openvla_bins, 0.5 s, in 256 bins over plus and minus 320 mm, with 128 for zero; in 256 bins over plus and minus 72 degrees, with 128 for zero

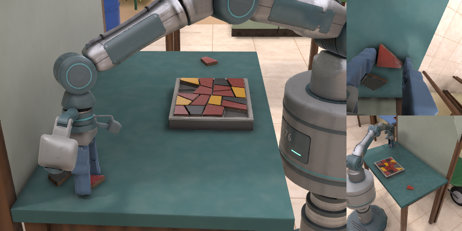R -190 153 1004, 2 96 28, -9 28 -96, 65. Base. Camera 604, -2 -89 -45

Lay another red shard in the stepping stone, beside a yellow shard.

128 128 128 128 128 128 145 128 128 128
